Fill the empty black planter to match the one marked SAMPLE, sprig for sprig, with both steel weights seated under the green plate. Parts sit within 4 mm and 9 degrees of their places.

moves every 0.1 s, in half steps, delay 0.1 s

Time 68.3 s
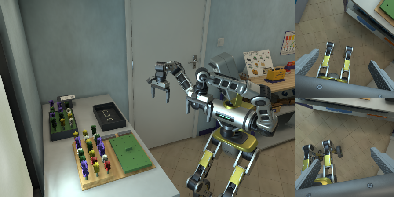C525 R516650573500600500429500570110e546615636 L559636493500600500429500570110e628604487

hold
R500498500 L500498500
R500490500e500490500 L500490500e500490500
R500478500e500478500 L500480500e500478500
R500468500e500468500 L500470500e500468500
R500462500e500462500 L500462500e500462500
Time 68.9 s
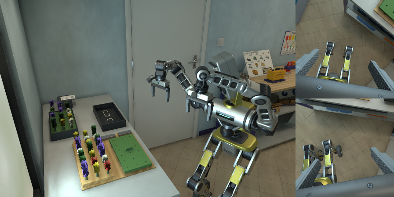C525 R516647573500600500429500570110e546613636 L559634493500600500429500570110e628601487

R500454500e502456499 L500452500e499460503
R500452500e501456497 L500450500e497460503
R500454500e501458497 L500454500e499460503
R500458500e500460500 L500458500e500460500
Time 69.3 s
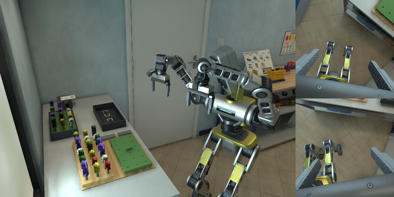C525 R516637573500600500429500570110e546604635 L559624493500600500429500570110e627593487

R500460500e500460500 L500460500e500460500
R500462500e498462501 L500462500e499460498
R500462500e500460500 L500462500e500460500
R500462500e500460500 L500462500e500460500
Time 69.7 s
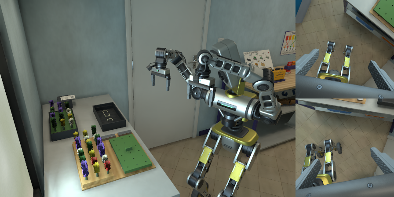C525 R516628573500600500429500570110e546595635 L559614493500600500429500570110e627584487

R500460500e500460500 L500460500e500460500
R500462500e498460501 L500462500e499460498
R500460500e500460500 L500460500e500460500
R500458500e500460500 L500458500e500460500
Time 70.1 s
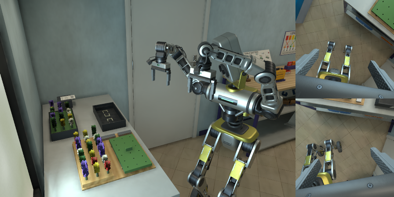C525 R516619573500600500429500570110e546586635 L559606493500600500429500570110e627575487

R500458500e500460500 L500458500e500460500
R500460500e500460500 L500460500e500460500
R500462500e500460500 L500462500e500460500
R500462500e500460500 L500462500e500460500
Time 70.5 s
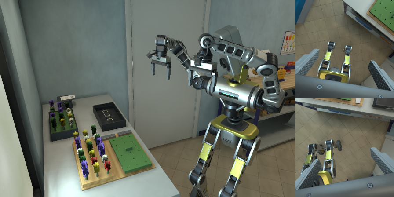C525 R516610573500600500429500570110e546577635 L559596493500600500429500570110e627566487

R500460500e500460500 L500460500e500460500
R500460500e500460500 L500460500e500460500
R500462500e500460500 L500462500e500460500
R500464500e498462501 L500464500e501460497
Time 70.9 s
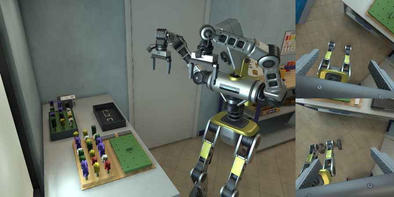C525 R516601573500600500429500570110e546568635 L559588493500600500429500570110e627557487

R500470500e497464503 L500470500e503460495
R500480500e497472503 L500480500e503468497
Le502484499
R500498500 L500498500
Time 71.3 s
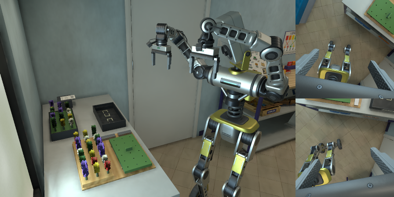C525 R516595573500600500429500570110e545561636 L559581493500600500429500570110e628549487

hold
hold
R500498500 L500498500
hold
B500500498
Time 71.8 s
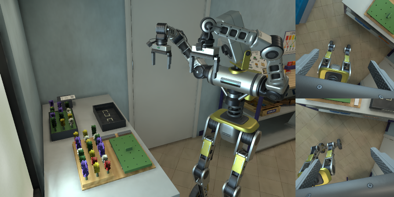C525 R516595573500600500429500570110e546560636 L559581493500600500429500570110e628548487

B500500492
B500500485
B500500478
B500500472
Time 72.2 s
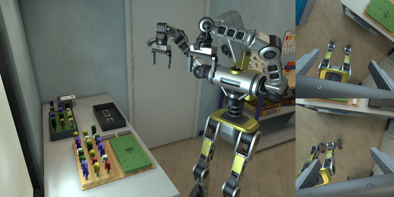C525 R517595577500600500431500573110e547560638 L557581495500600500431500573110e626548487

R501500502 B500500465
L499500503 B500500459
B500500453
B500500447
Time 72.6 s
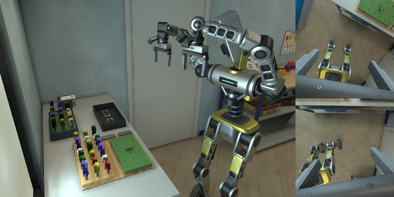C525 R519595590500600500440500580110e556561646 L550581505500600500440500580110e618548488

B500500442
B500500437
R501498502 B500500433
B500500429
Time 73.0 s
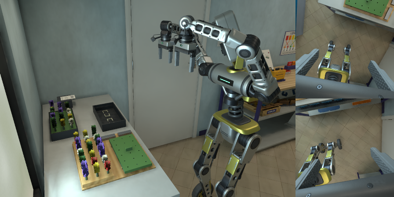C525 R526595610500600500456500590110e572561659 L540581521500600500456500590110e605549492

B500500425
B500500422
B500500421
B500500419
